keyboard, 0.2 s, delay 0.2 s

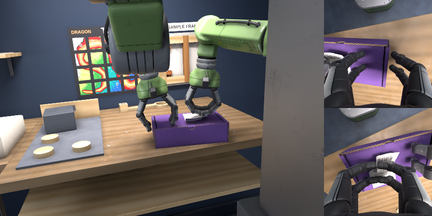R 111 234 769, -11 99 8, -99 -12 10, 0, tips 19 -7 131, 18 4 131, -18 5 131, -18 -5 131. L -21 249 745, 15 99 8, -99 16 -7, 58, tips 19 37 147, 18 -37 146, -18 -38 146, -18 37 147. Base. Camera 320, -2 26 97, 100 6 0

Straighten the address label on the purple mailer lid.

L> z6
